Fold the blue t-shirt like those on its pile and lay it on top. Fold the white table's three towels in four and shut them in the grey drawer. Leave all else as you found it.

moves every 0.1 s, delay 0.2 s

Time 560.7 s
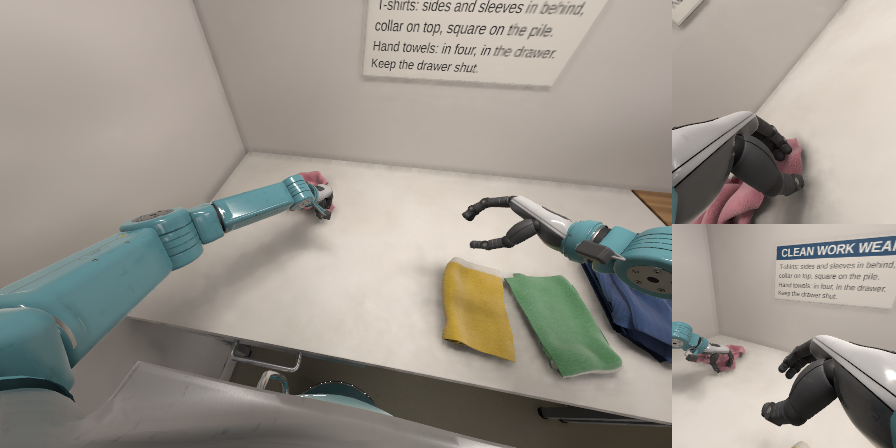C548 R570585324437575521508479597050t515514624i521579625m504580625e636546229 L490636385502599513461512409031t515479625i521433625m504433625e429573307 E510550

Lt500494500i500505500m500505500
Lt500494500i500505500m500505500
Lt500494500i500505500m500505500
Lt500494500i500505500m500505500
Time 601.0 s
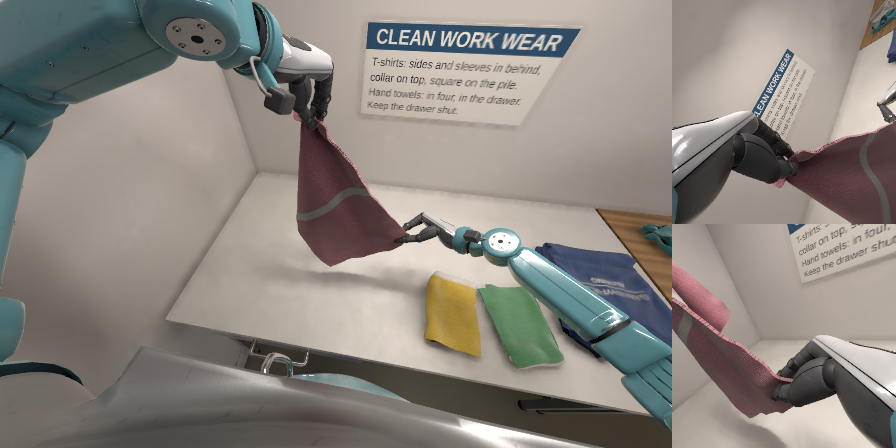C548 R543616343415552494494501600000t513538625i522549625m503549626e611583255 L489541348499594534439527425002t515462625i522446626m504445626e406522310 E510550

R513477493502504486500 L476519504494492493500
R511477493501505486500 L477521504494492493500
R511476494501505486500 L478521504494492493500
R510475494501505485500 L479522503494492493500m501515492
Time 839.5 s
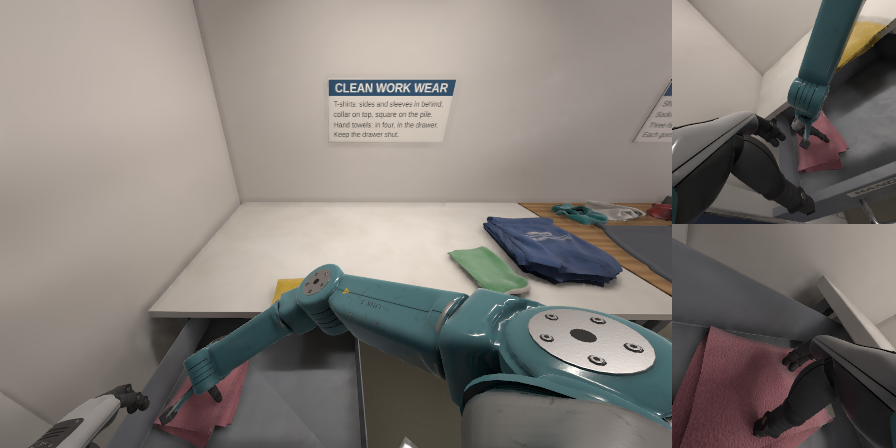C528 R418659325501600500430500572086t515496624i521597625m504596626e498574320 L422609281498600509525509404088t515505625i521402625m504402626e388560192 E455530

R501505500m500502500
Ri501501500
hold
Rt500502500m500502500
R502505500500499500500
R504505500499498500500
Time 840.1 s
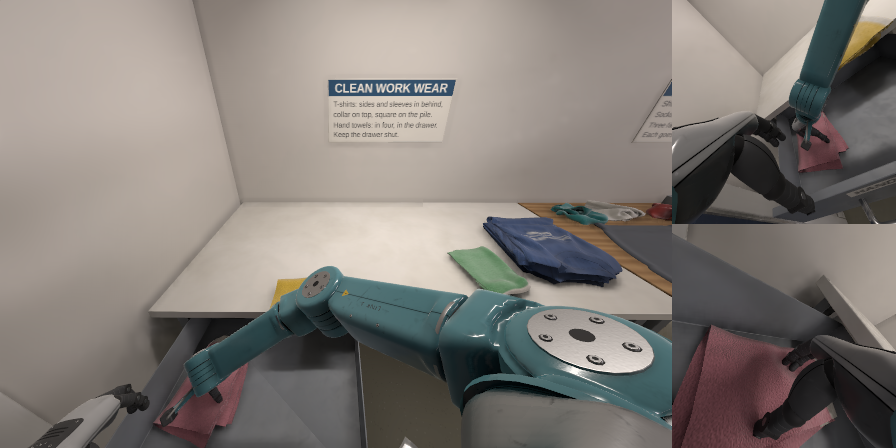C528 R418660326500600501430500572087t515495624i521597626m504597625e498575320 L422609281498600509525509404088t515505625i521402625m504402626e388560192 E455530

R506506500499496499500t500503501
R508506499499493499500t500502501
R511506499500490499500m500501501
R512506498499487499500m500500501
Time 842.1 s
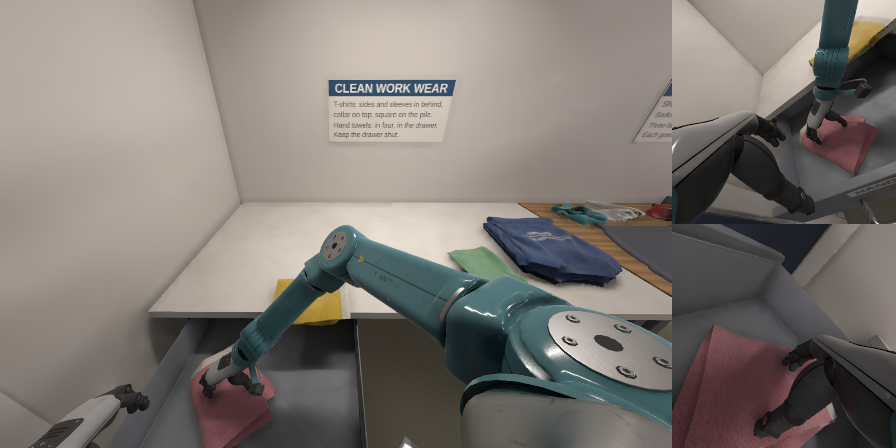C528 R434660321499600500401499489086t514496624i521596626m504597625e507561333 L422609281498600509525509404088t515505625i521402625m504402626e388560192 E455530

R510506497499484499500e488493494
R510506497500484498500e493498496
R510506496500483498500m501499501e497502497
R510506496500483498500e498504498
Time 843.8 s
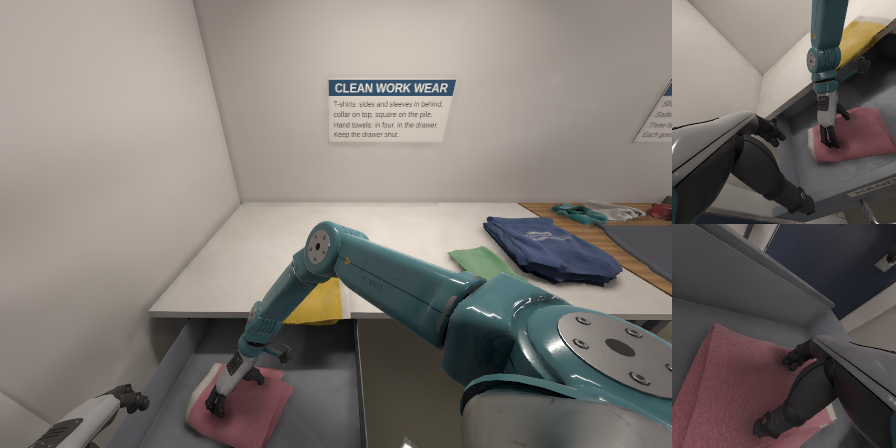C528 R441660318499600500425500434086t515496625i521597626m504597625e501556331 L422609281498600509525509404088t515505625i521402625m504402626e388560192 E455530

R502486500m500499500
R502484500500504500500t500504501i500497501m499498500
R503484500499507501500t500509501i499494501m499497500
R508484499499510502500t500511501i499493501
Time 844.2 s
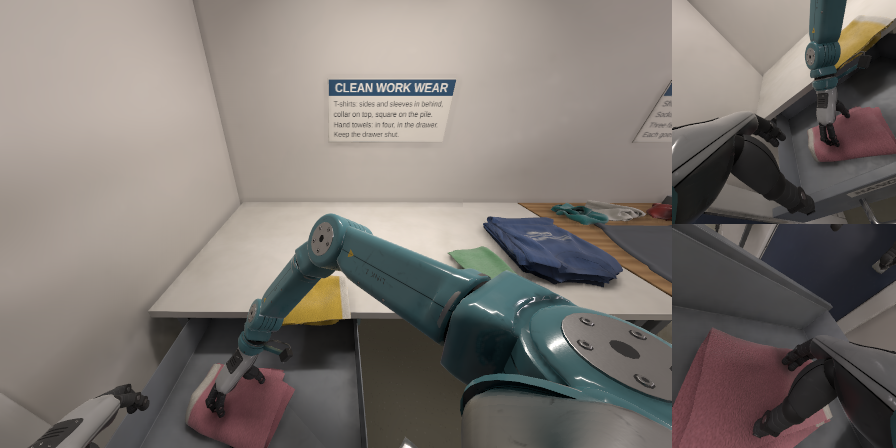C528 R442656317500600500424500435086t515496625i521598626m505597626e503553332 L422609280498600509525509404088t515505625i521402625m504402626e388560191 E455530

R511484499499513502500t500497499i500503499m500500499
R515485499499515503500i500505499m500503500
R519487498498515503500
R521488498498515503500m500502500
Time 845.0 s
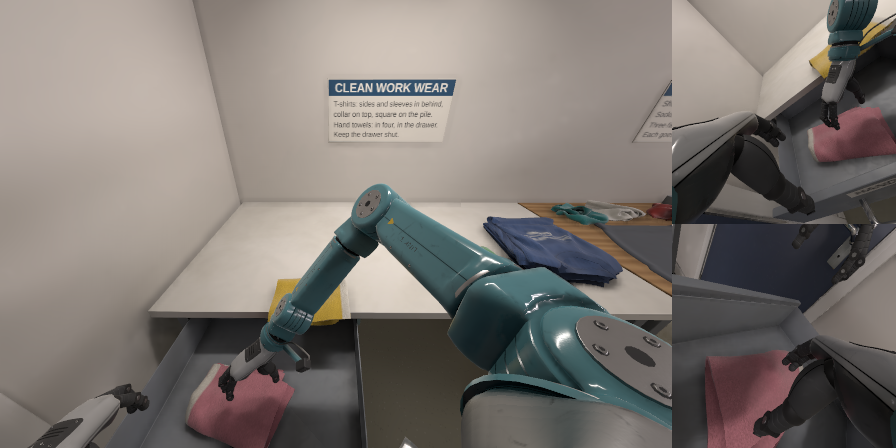C528 R453644317494600499406494467086t515497625i521597626m504597625e524545343 L422609280498600509525509404088t515505625i521402625m504402626e388560191 E455530

R523502498499515504500
R524505497500515503500
R524507497500515503500
R521507498500512503500
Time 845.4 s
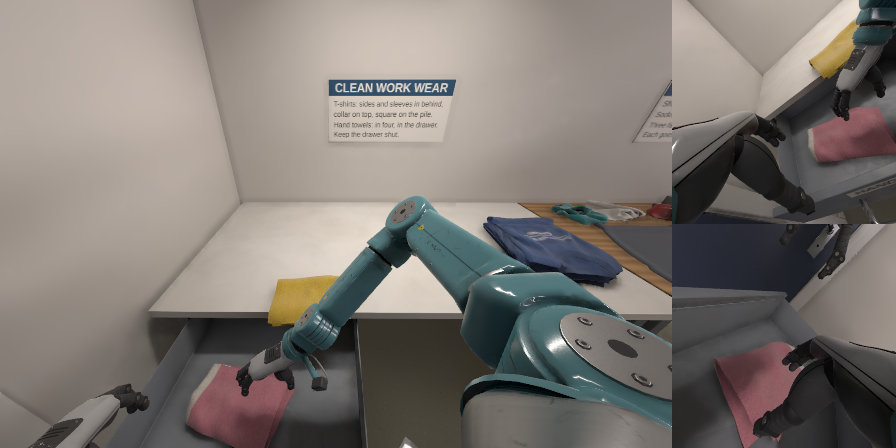C528 R462644316489599499401489489086t515496625i521597626m504597625e542553345 L422609280498600509525509404088t515505625i521402625m504402626e388560191 E455530

R516505499500508502500
R508503500500504501500
hold
hold
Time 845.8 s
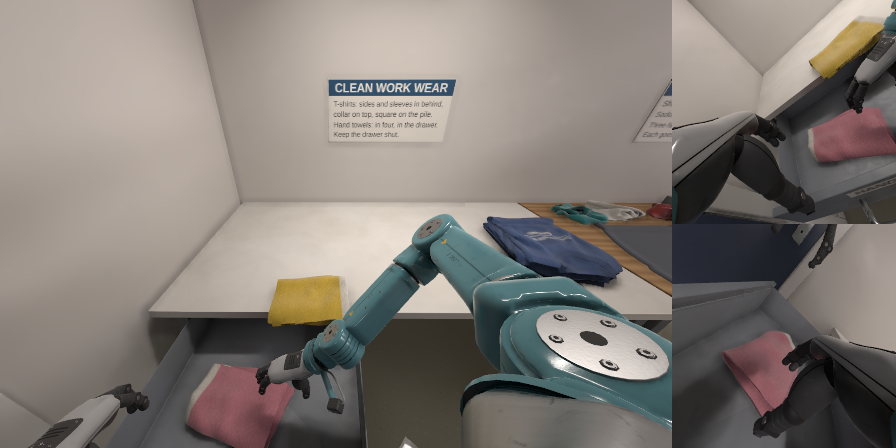C528 R470646315485599501401485506086t515496625i521597626m504597625e554561343 L422609280498600509525509404088t515505625i521402625m504402626e388560191 E455530

hold
R499502500500501500500t500502500i500498500m500497500
R498503500t500508500i500493500m500492500
R498504500500502501500t500511500i500489500m500488500
R497506501500503501500t500511500i500490500m500488500e496505499
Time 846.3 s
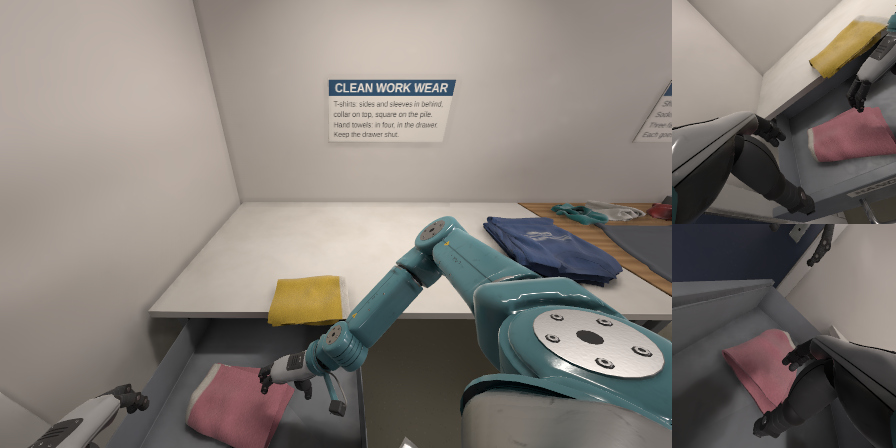C528 R472647315485599502401485508086t515496625i521597626m504597625e555562343 L422609280498600509525509404088t515505625i521402625m504402626e388560191 E455530

R497507502500503501500t500510500i500490500m500488500
R496506502500503501500t500510500i500490500m500488500
R497506502500503501500t500510500i500490500m500489500
R497507502501503501500t500509500i500494500m500495500
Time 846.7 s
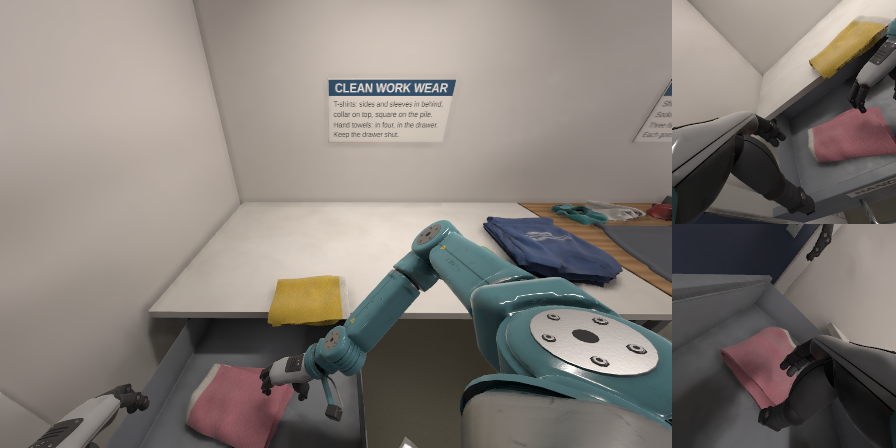C528 R470649316484599502402484512060t515509625i521585626m504583625e554564342 L422609281498600509525509404088t515505625i521402625m504402626e388560191 E455530

R496507502501503501500t500502500i500494500m500497500
R496506501500503501500t500503500
R497506502500503501500t500502499i500497499m500498499
R497506502500503501500t500509498i500494498m500496499
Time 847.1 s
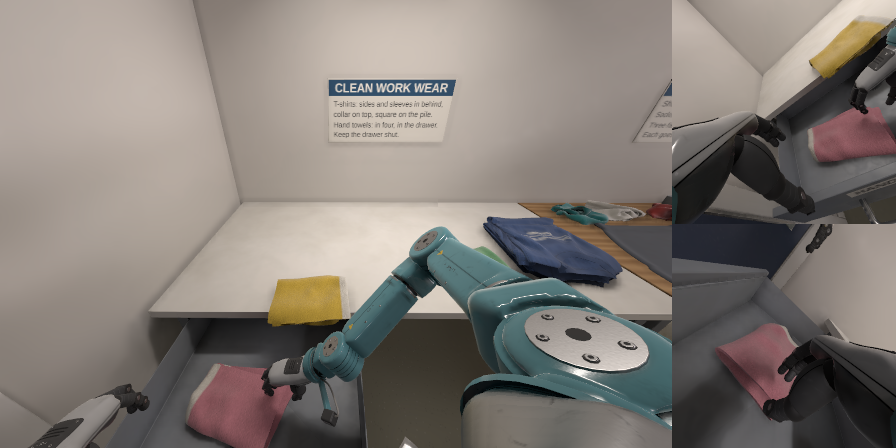C528 R469652316483598503403482516041t515519625i521575626m504574625e552567341 L422609281498600509525509404088t515505625i521402625m504402626e388560191 E455530

R497506501500503501500t500501500i500499500m500499500
R496507501501503501500t500505500i500496500m500499500
R496506502501503501500t500497501i500503501m500502501
R497506502500503500500
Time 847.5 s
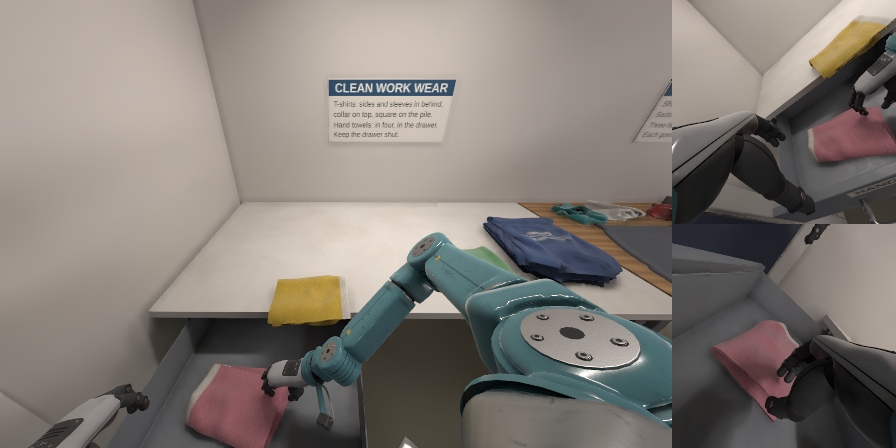C528 R467655317481598504404481521031t515524624i521570624m504570625e552570340 L422609281498600509525509404088t515505625i521402625m504402626e388560191 E455530

R498505502500502500500
R498504501500501501500t500499500
R499502500500501501500
hold
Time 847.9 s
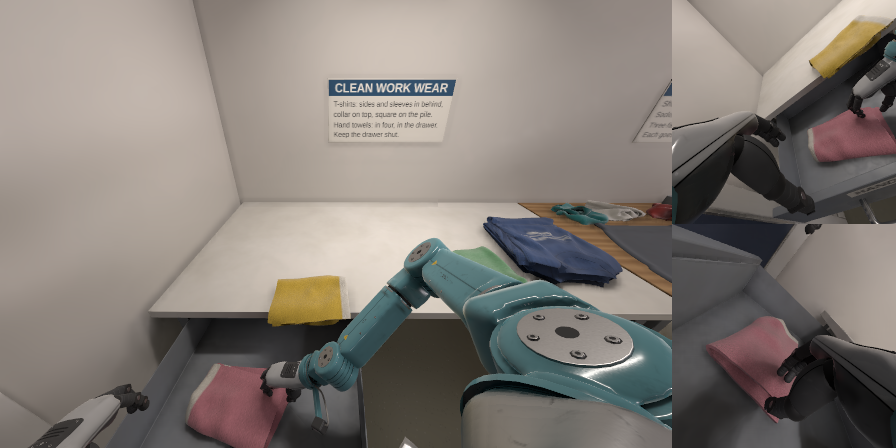C528 R466657318481598505405480524036t515522624i521572625m504572625e550573339 L422609281498600509525509404088t515505625i521402625m504402626e388560191 E455530

hold
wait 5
R500501500
R499503500
R499506500
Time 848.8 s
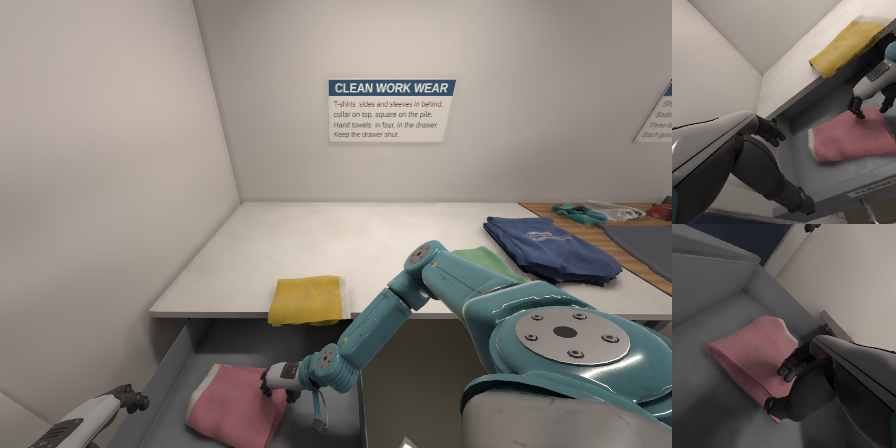C528 R466658318480598506405480525036t515522624i521572625m504572625e550573339 L422609281498600509525509404088t515505625i521402625m504402626e388560191 E455530

R499507499
R499507499
R499507499
R499507500e495502500
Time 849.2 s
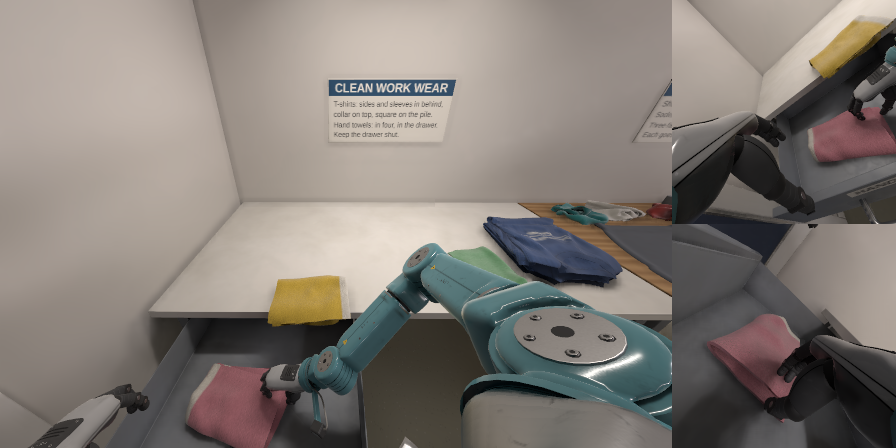C528 R465660318480598506405480525036t515522624i521572625m504572625e550575338 L422609281498600509525509404088t515505625i521402625m504402626e388560191 E455530

R499506499i501500500
hold
Rt500499500m500501500
R501504500
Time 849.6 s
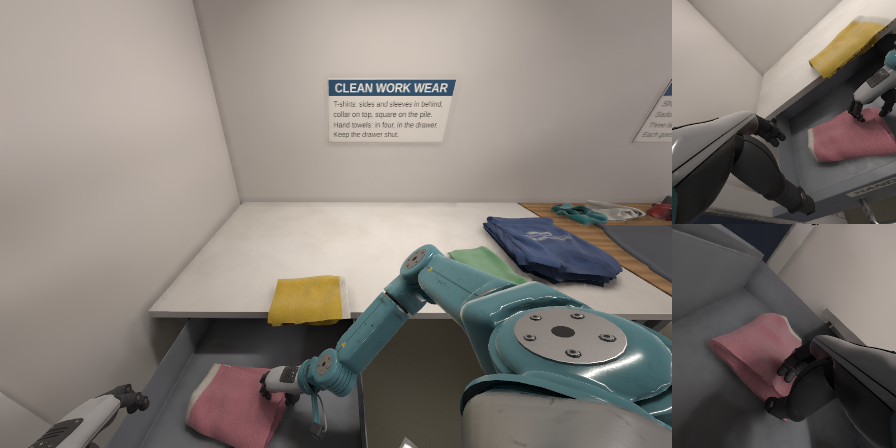C528 R465661318480598506405479525035t515522624i521572625m504572625e548576338 L422609281498600509525509404088t515505625i521402625m504402626e388560192 E455530

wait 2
Rt500503500i500495500m500496500
hold
Rt500504500
Ri500495500m500496501
Rt500503501i500495500
Ri500494500m500496501
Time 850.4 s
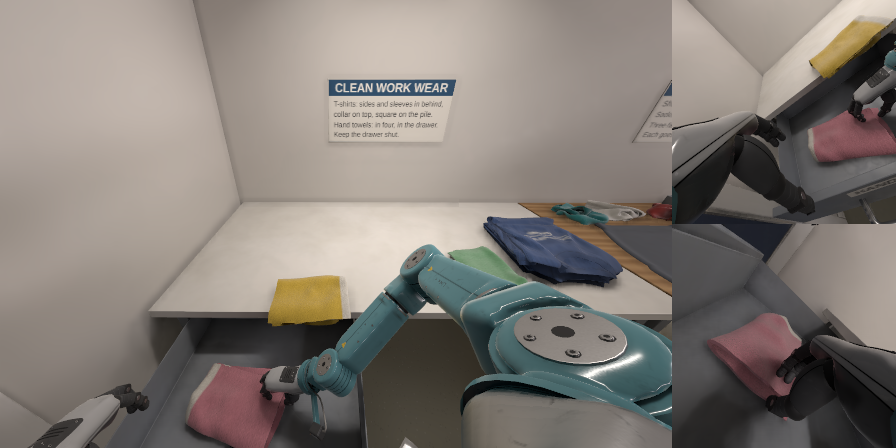C528 R465661318480598506406479525030t515525624i521569625m504570625e548576338 L422609280498600509525509404088t515505625i521402625m504402626e388560192 E455530

Rt500504501i500493500m500494500
Rt500505500i500493500
Rt500506499i500492499m500494499
Rt500507499i500491499m500494499
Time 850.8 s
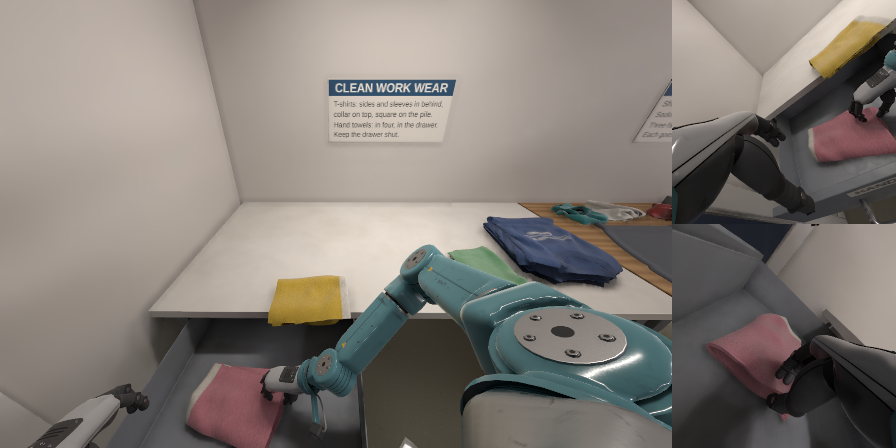C528 R464661318479598506406478525024t515527625i521566626m504567626e548576338 L422609281498600509525509404088t515505625i521402625m504402626e388560192 E455530

Ri500496499
Rt500504500m500495500
Rt500504500m500496500
Rt500504500m500496500
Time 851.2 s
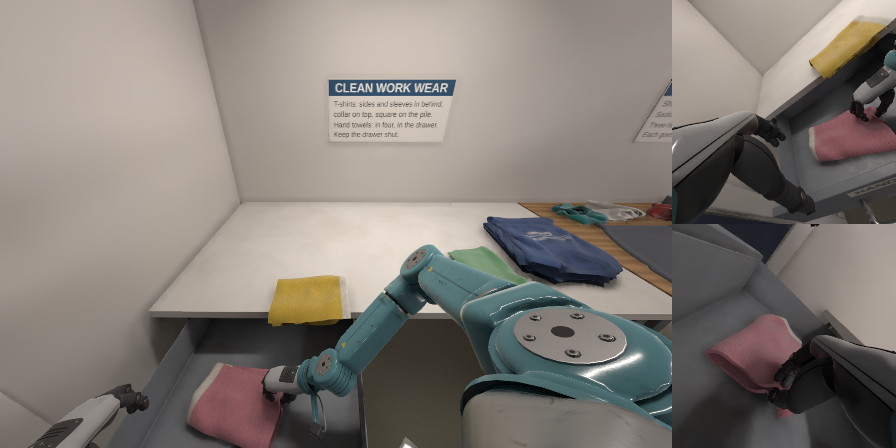C528 R464661318479598506406478525012t515534624i521560626m505561625e548576338 L422609280498600509525509404088t515505625i521402625m504402626e388560192 E455530

Rt500505500m500501500
Rt500505500
Rt500506500
Rt500507499
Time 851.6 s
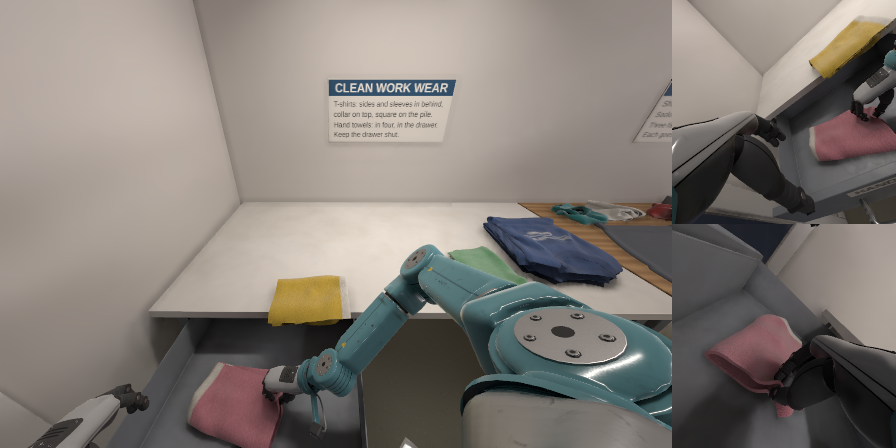C528 R464661318479598506406478525009t515536625i521561626m505560625e548576338 L422609281498600509525509404088t515505625i521402625m504402626e388560192 E455530

Rt500508499
hold
Rt500503499i500497499
Rt502515494i500488496m500495498
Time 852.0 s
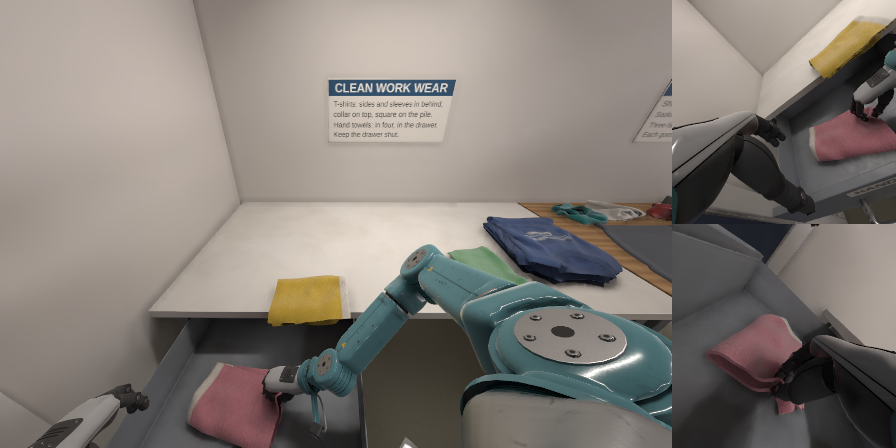C528 R464661318479598506406478525006t515541625i521562626m505561625e548576338 L422609281498600509525509404088t515505625i521402625m504402626e388560192 E455530

Rt503528486i499479492m500490496
Rt505536479i499474488m500487494
Rm500488495
hold
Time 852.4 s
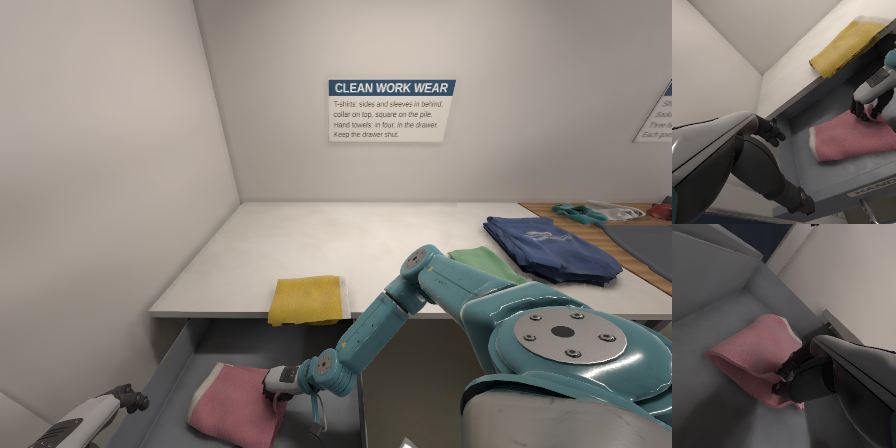C528 R464661318479598506406478525001t515544624i521560626m504561625e548576338 L422609280498600509525509404088t515505625i521402625m504402626e388560192 E455530

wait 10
Rt506532481
hold
hold
R501503501t505530482i501478490m501491496
R502501501t503512493i502491496m501501499
Rt501481501i502513501m500517501
R501502499t500469502i500525501m500520502
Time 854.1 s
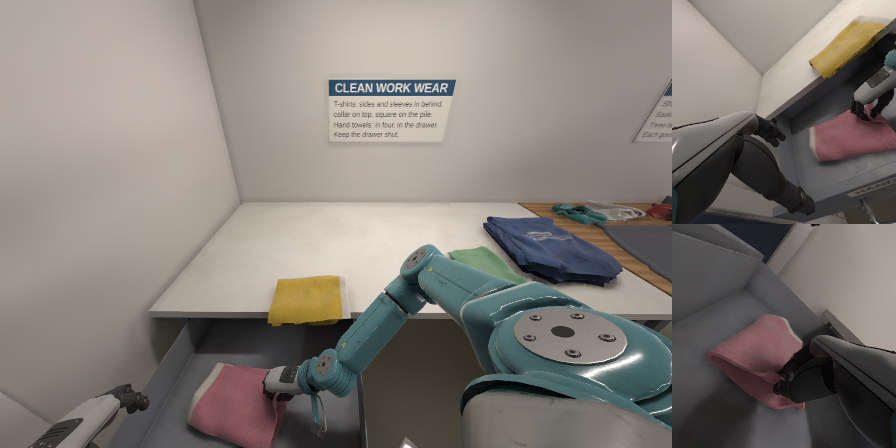C528 R464661318480598506406479525000t514546623i519559625m504559624e548576338 L422609281498600509525509404088t515505625i521402625m504402626e388560192 E455530

R500501499500500499500t500461501i499528501m500521502
R500500500500500498500t500472500i499524499m500521500
R500500500t500479499i499517498m500518499
R501500500499500498500t499484499m499514499
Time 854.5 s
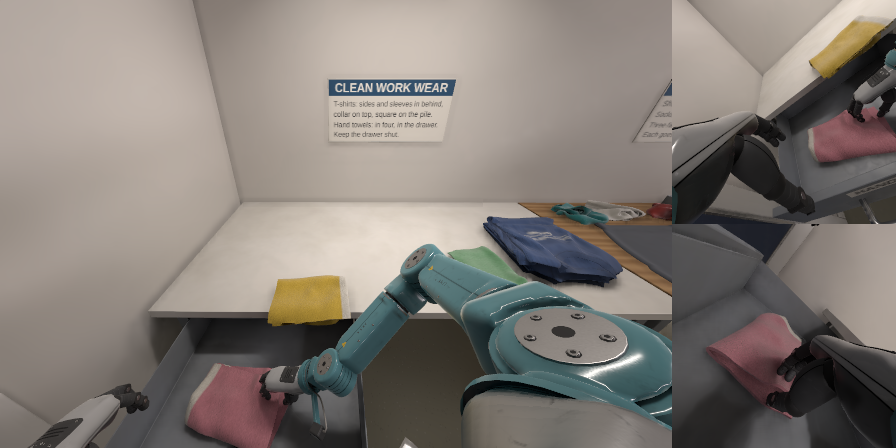C528 R465661318480598506405479525031t516528625i521573626m504574625e548575338 L422609280498600509525509404088t515505625i521402625m504402626e388560192 E455530

R501499500t499488499i500499500
R501498500t500499500i501497501m500504500
R500498500500500499500t501515500i501490501m500495500
R500498500t502531497i500484500m501489500
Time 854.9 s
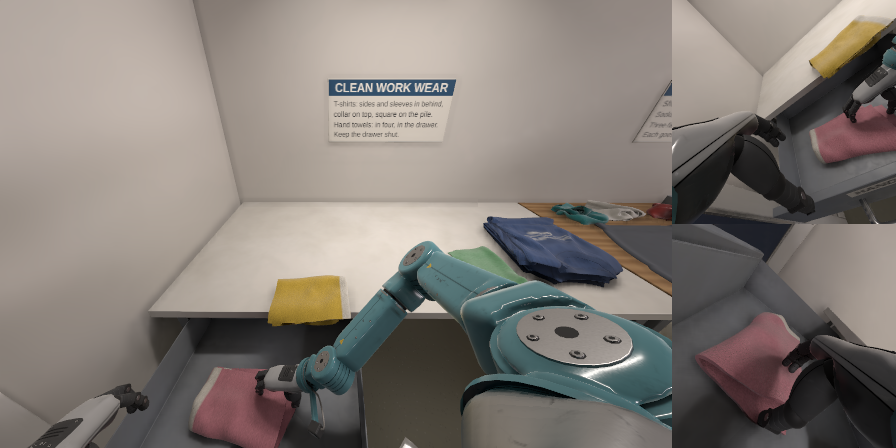C528 R465660318482598505405482525076t515503624i520594624m504594624e548574339 L422609280498600509525509404088t515505625i521402625m504402626e388560191 E455530

R499498500499500499500t503540492i499476498m500484499
R500498500499500498500t502531492i499480498m500486499
R500497500t501515496m500488499
R500497500t499499502i500497500m500492500
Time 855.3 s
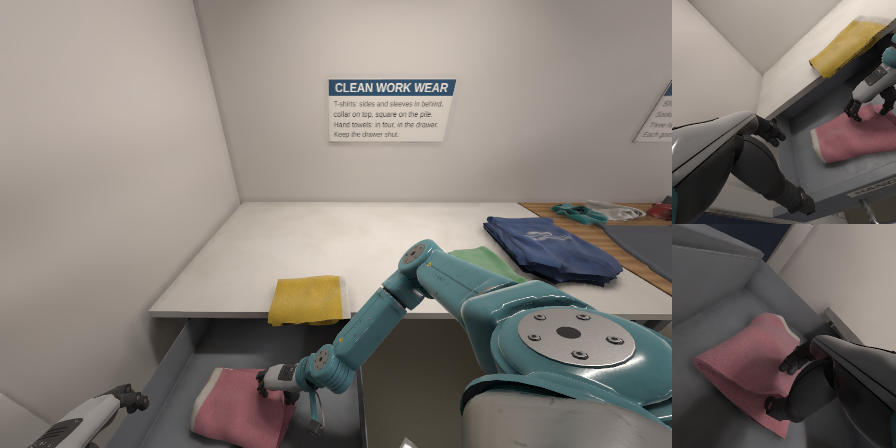C528 R465659317483599505405483525047t516522623i521581625m504588625e547573339 L422609280498600509525509404088t515505625i521402625m504402626e388560191 E455530

R500498500500500499500t498492505i501501501
R499498500t498491505i501503501m500498501
R499498500500500499500t498481505i501506502m500500502
R500498500t499478503i500511501m500506501
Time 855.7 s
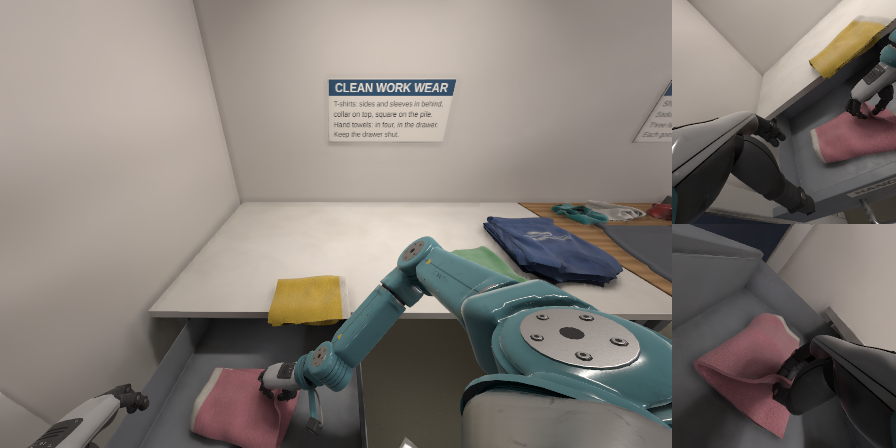C528 R465658317485599504405485525013t517542619i520566624m504574624e547572340 L422609280498600509525509404088t515505625i521402625m504402626e388560191 E455530

R500499500500500499500t500476502i500515501m500511501
Rt500483500i500513500m500512500
R500500500m500508500
Ri500504500
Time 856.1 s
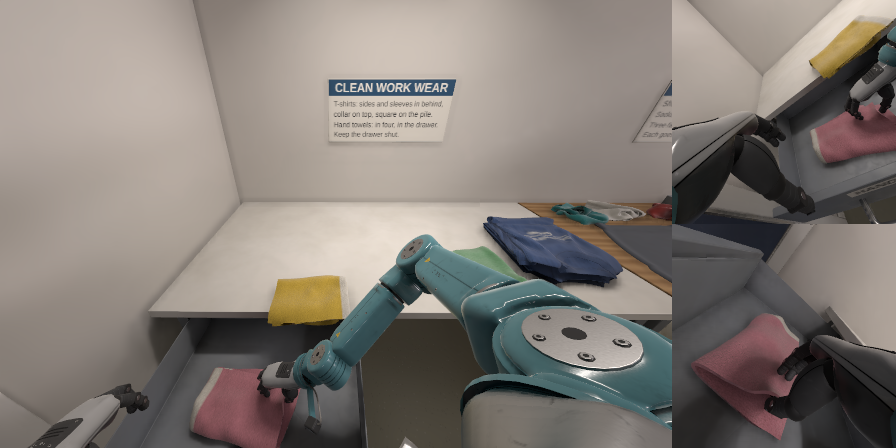C528 R465657318487599504404486525038t515522625i521574625m504575625e546571340 L422609280498600509525509404088t515505625i521402625m504402626e388560191 E455530

hold
hold
hold
hold
hold
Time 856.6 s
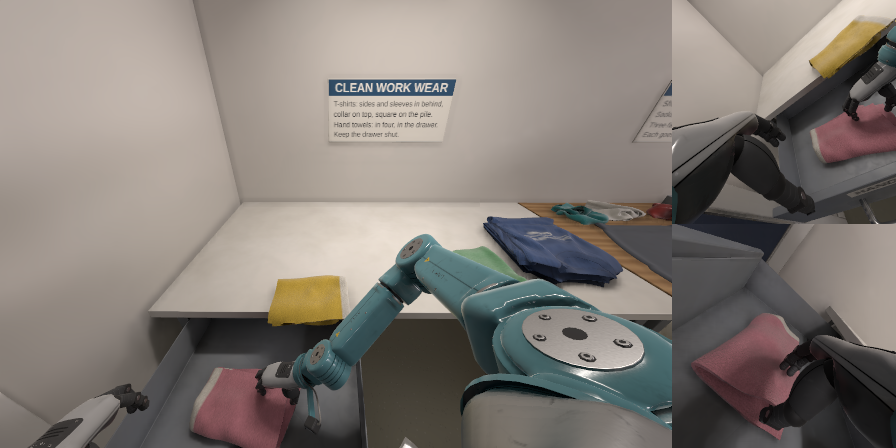C528 R465657318487599504404486525062t515509624i521585626m504585625e546571340 L422609280498600509525509404088t515505625i521402625m504402626e388560191 E455530

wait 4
Rt500505500i500496500m500495500
R501501499
R502502499t500505500i500496500m500495500
R503503499500500501500t500501500i500499500m500499500
R503503498t500506500i500496500m500498500
R503502498t500501500i500498500m500499500
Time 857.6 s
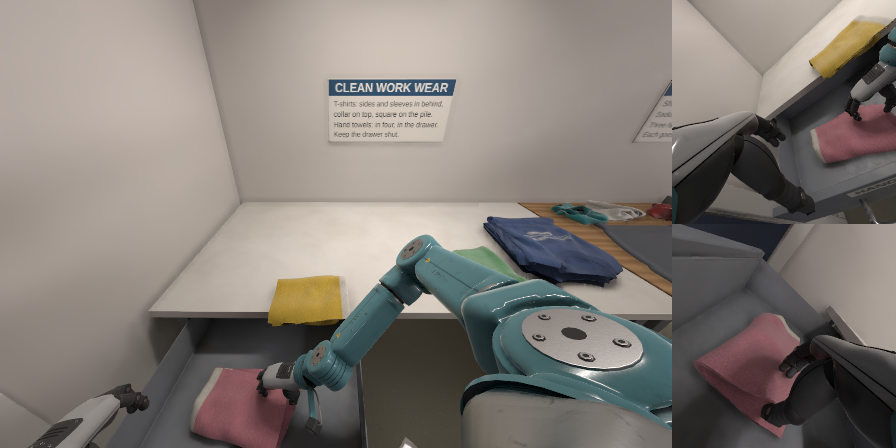C528 R465658317487599504404486525053t515513624i521582626m504581625e546571340 L422609280498600509525509404088t515505625i521402625m504402626e388560191 E455530

R502502499500500501500t500505500i500496500m500498500
Rt500498500i500500499m500499500
R501501500
Ri500501500
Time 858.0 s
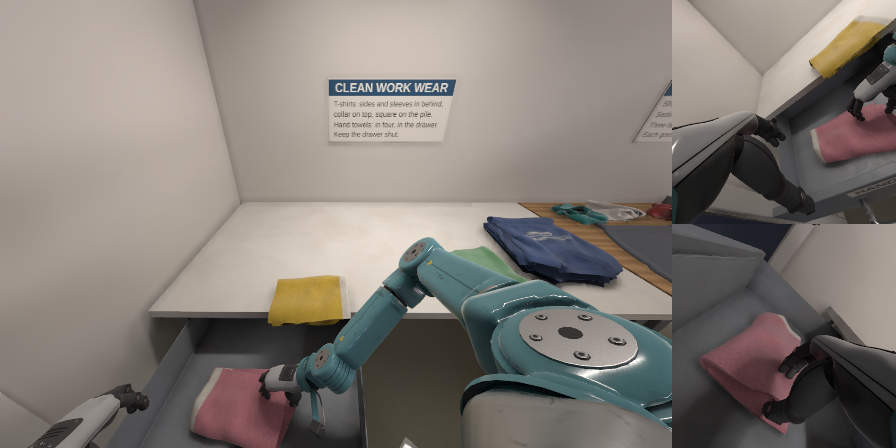C528 R466659317485599504404485525048t515517624i521578626m504579625e548572340 L422609280498600509525509404088t515505625i521402625m504402626e388560191 E455530

hold
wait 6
R500501500
R500502500
R500504499
